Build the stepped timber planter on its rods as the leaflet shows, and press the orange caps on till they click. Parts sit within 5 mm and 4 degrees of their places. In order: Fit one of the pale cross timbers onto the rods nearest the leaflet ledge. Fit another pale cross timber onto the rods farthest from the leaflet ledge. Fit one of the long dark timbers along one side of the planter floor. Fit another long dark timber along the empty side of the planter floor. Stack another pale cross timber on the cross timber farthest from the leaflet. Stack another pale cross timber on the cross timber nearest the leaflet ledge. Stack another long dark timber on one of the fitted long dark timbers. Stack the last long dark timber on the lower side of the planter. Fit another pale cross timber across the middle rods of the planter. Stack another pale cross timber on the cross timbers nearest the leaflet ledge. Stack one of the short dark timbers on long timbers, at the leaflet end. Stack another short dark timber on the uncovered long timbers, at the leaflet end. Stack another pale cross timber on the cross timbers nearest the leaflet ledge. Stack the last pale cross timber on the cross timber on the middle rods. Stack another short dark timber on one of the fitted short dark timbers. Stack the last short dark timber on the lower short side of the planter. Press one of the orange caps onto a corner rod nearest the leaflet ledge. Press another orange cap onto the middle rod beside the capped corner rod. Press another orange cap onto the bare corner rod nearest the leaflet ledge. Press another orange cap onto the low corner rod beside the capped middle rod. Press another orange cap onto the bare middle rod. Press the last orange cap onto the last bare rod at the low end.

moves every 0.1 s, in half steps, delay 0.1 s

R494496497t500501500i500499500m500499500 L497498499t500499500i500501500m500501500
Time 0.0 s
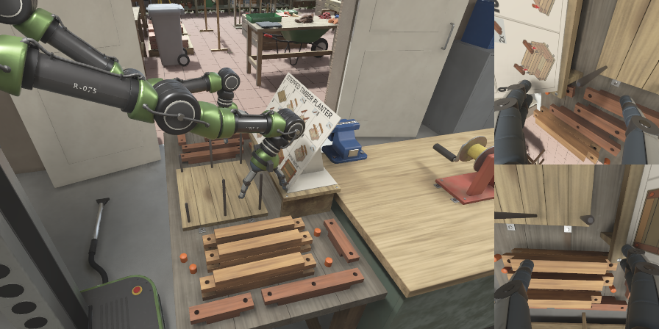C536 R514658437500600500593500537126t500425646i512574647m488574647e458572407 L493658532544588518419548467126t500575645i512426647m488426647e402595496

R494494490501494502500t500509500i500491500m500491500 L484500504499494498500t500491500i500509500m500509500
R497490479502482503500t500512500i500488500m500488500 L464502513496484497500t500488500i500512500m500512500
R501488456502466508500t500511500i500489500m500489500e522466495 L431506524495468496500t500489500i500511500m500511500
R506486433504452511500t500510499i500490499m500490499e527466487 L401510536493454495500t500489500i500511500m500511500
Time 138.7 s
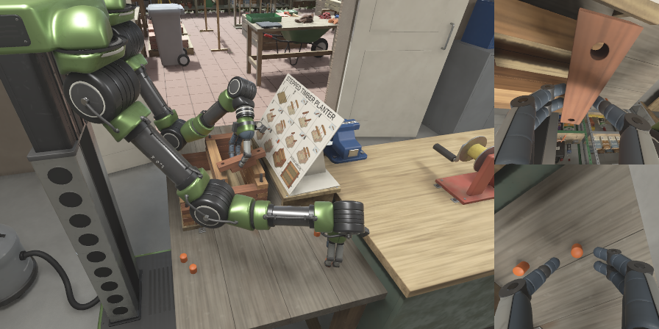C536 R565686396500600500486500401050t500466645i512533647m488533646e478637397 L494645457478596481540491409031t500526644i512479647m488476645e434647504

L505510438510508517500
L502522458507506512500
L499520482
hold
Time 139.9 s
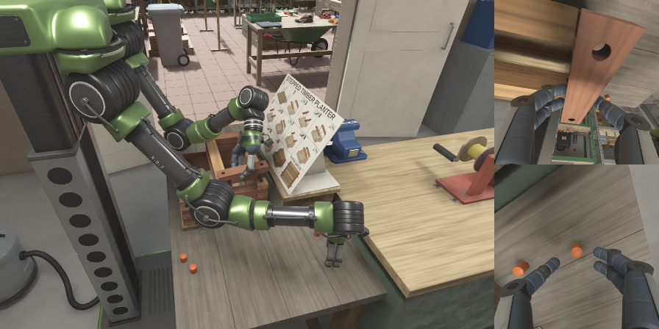C536 R565686396500600500486500401050t500466645i512533647m488533646e478637397 L495648448469594487536499407032t500527644i512479646m488477645e439643499

hold
hold
R498514501t500503500i500496500m500497500 L498498501498500508500
R501530502t500505500i500495500m500495500 L498500501495500516500
R501540502500498500500i500495500 L499510503495500516500
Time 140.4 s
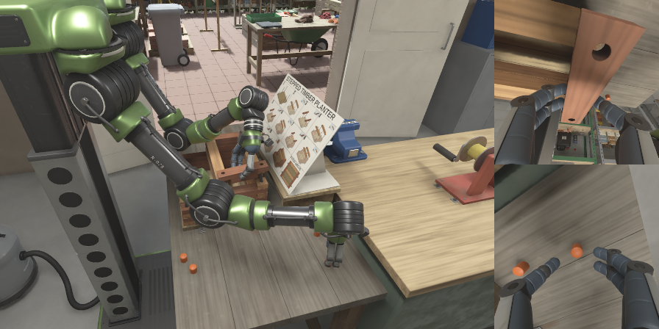C536 R565688396500600500486500401047t500467645i512531647m488532646e478637397 L495648448467593487536500407032t500527644i512479646m488477645e440643499

R499534503t500505500i500495500m500495500 L499518503497500511500
R497520502t500505500i500495500m500496500 L498526501
R497508502t500505500i500495500m500496500 L496530500
Rt500505500i500495500m500496500 L497534499
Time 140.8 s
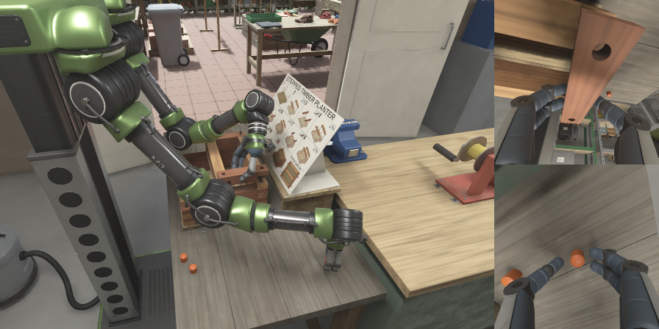C536 R565694396500600500486500401035t500474645i512525647m488526646e478637397 L495652448461591485536500407032t500527644i512479646m488477645e439643500

Rt500505500i500495500m500496500 L498536497
Rt500505500i500495500m500496500 L499534498
Rt500505500i500495500m500496500 L497530499
Rt500505500i500495500m500496500 L498518501
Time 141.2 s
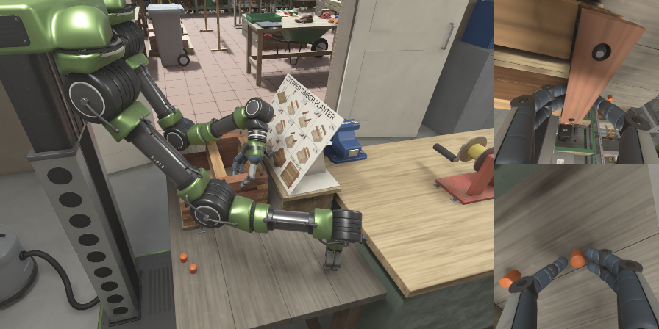C536 R565694396500600500486500401025t500479645i512520647m488522646e478637397 L495658448461591485536501407032t500527644i512479646m488477645e438644500

Rt500505500i500495500m500496500
Rt500505500i500495500m500496500
Rt500502500i500497500m500496500
Rt500499500i500499499m500496500
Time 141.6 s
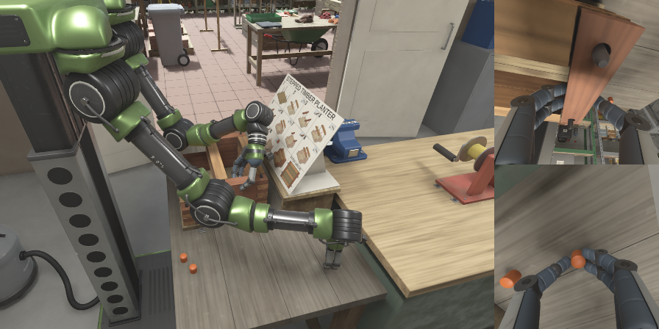C536 R565694396500600500486500401015t500484646i512516647m488517646e478637397 L495660448461591485536500407032t500527644i512479646m488477645e437645500

Rm500496500
Rm500495500
Rt500508497i500494498m500497499
R501500502t500521490i500484494m500488494
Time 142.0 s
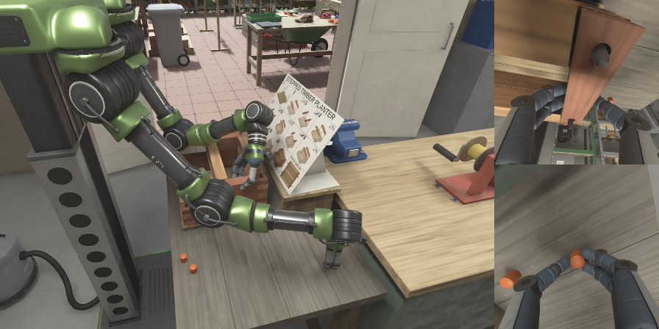C536 R565694396500600500486500401015t500483646i512515646m488514647e478637397 L495660448461591485536500407032t500527644i512479646m488477645e437645500

Rt500531482i500476489m500479489
Ri500476488m500478489
Rt500522489i500480491m500482492
Rt500520491i500480492m500483493
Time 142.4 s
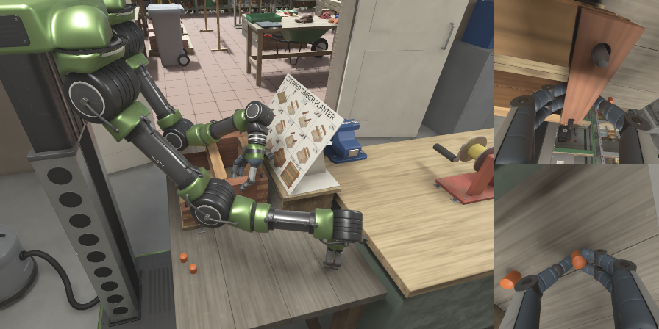C536 R565694396500600500486500401009t500487643i512514646m488513646e478636397 L495660448461591485536500407032t500527644i512479646m488477645e437645500

hold
R497486502 Lt500485496i500517493m500512497
R497464502t500523488i500478490m500481491 L497498499t500501500i500501500m500501500
R495432503503502498500t500520490i500480491m500483492 L497496499t500501500i500499500m500499500
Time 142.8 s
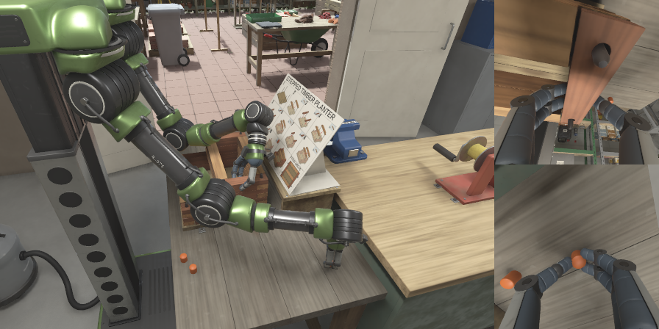C536 R565694396500600500486500401010t500487644i512514646m488513646e478636397 L495660448461591485536500407032t500527644i512479646m488476645e437645500

R490402506509502500500 L497494499t500502500i500498500m500498500
R480382513516504500500 L498486501t500503500i500497500m500497500
R470374524525506500500t500523488i500478489m500481491 L497476502t500506500i500491499m500495500
R455374534536508498500t500526486i500475488m500479490 L497456504t500505501i500490500m500493501
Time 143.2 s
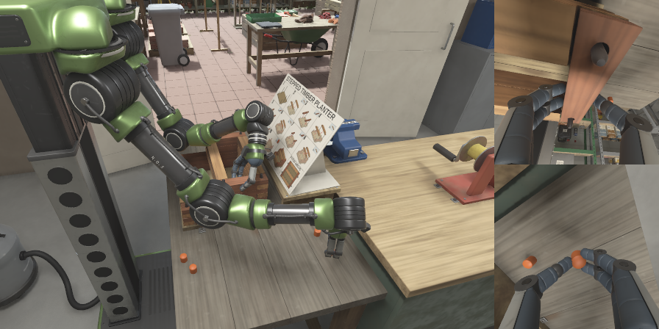C536 R564676398501600506485506401010t500487644i512514646m488513646e477637396 L495658448461591485536500407039t500531644i512475647m488473645e437644500

R442380544547510499500t500529484i500473486m500476488 L496432509499500498500t500502501i500493500m500496501
R432390558552510499500 L497416524499498494500
R425402576551510497500t500528484 L498416549499496487500m500499500
R420420595542508497500 L498432579497494479500m500499500
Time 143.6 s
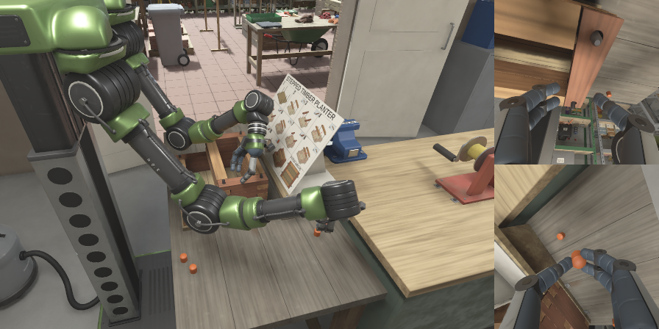C536 R554655407504594533479533408009t500487644i512514646m488513646e470642395 L495647450463592484537499407049t500534645i512467646m488468646e441642500

R420436611530506500500 L497456602499492473500
R422452623 L496476617499490469500
R426464630 L497486623499490466500
R428476634498500501500 L497492627498488464500
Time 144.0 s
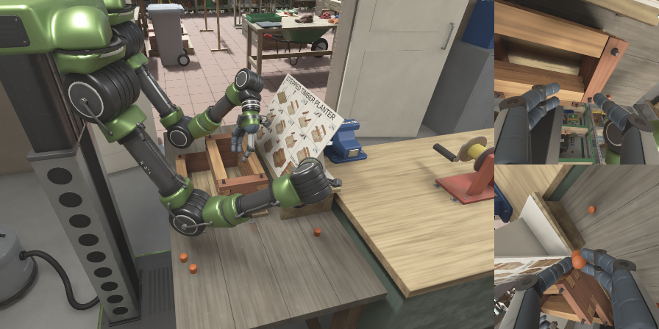C536 R540644426506588547476547415009t500487644i512514646m488513646e460648402 L496639468480596482541491409049t500534645i512467646m488467646e436646509

R431482636492498502500 L498492636499488462500
R434488637488496502500 L498492645500488459500
R435490639483496503500t500523488i500476488m500480490 L499492651502486458500
R435494639480496502500t500519491i500479490m500483492 L498492654502486458500
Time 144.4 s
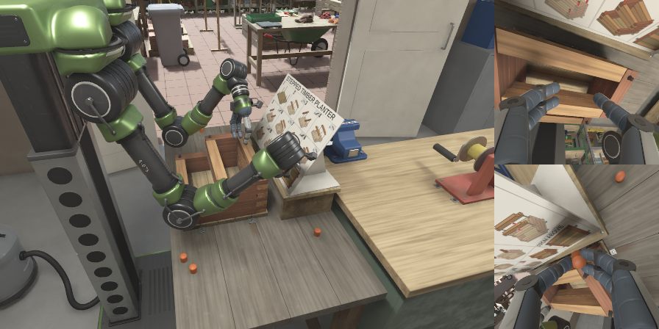C536 R529641450504591542477542412009t500487644i512514646m488513646e453651412 L496638492506598480544480413049t500534645i512467646m488467646e426651519

R435496639478496501500 L500494653503486460500
R437498638478494501500 L504496651504484461500
R438498640478494501500t500519491 L510498650506484465500
R440498639478494501500 L516502649507482471500
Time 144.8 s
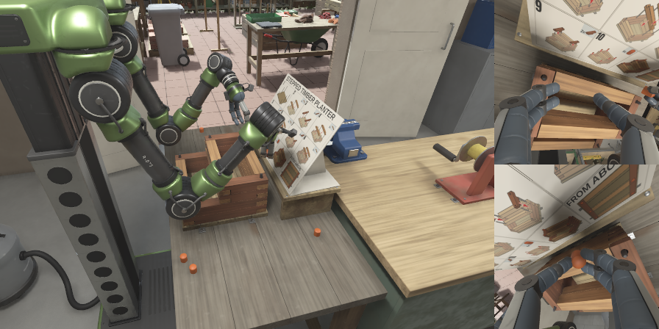C536 R519641472503595530479530407010t500487644i512514646m488513646e452651420 L497637516529594482546470416049t500534645i512467646m488467646e418654525

R440498639478494501500t500522490i500477489m500481491 L526506646508480477500
R437500638478496501500t500521490i500478489m500482491 L536512643507478484500
R437500638478496501500t500520491i500479490m500482492 L545516640508476493500
R438500635478496501500t500521490i500478489 L560522634508472507500
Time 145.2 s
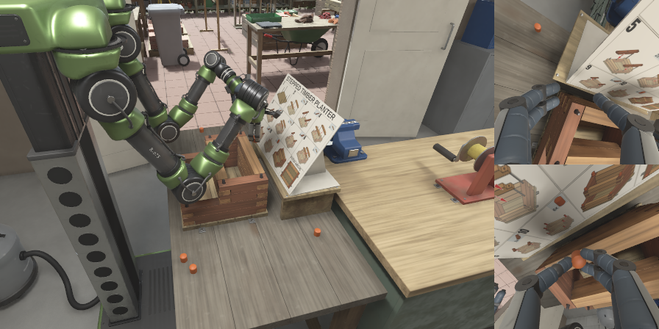C536 R506641500501599514482514403010t500487644i512514646m488513646e453647438 L503638546545589491552466421049t500534645i512467646m488467646e416653533

R439498634479494500500 L573528624509470520500
R448506613482496501500t500524488i500476488m500480490 L589536611505466534500
R462518580488496500500t500527486i500474486m500477489 L599544596502466545500
R478524542494498501500t500528484i500473485m500476488 L599554576497466548500
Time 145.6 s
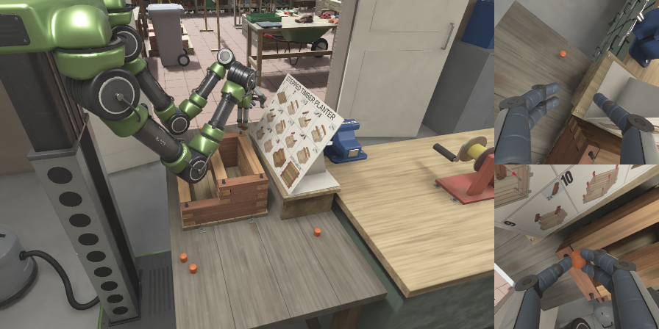C536 R497642520500600502485502401010t500487644i512514646m488513646e453642450 L514643567537593500566474430049t500534645i512467646m488467646e426648540

R488516516t500523489i500476488m500480491 L587564557496472546500
R495506503500500500500t500519492i500480491m500484493 L568572540495476537500
L550576529497482527500
Rt500520491i500480490 L533576518496488518500
